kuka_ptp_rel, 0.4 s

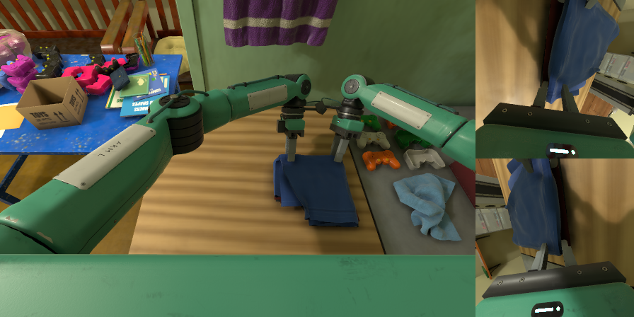R joints 62 46 -75 79 101 -106 -53, 527 -312 842, -60 17 -78, 79 0 -61, 28. L joints 72 -16 -93 38 109 -99 -35, 530 -167 840, -61 -1 -79, -79 0 61, 28. Torso joints 650. Base. Head 0 56. Camera 127 -3 1428, 56 0 -83, 0 -100 0

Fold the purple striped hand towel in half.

R: PTP_REL {A1 4.70, A2 -0.74, A3 -3.84, A4 -2.03, A5 2.49, A6 0.18, A7 -1.02}
R: GRIP(33.0)
L: PTP_REL {A1 1.71, A2 -2.06, A3 0.63, A4 -5.30, A5 0.17, A6 -2.43, A7 -2.71}
L: GRIP(32.9)
SET_torso({t1 1.6})
